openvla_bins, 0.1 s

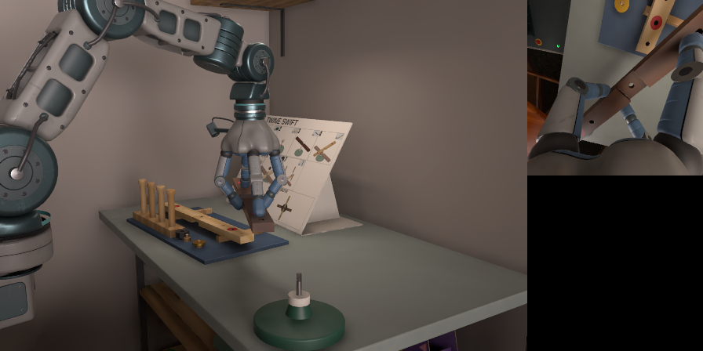R -24 50 963, 1 98 18, 99 -4 13, 29, tips 0 -23 156, 120 0 141, 0 24 157, -121 0 141. Camera 353, -1 -98 -17

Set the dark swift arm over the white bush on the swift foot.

132 129 106 129 141 129 22 128 128 128 128 128 128 128 128 128 128 128 128
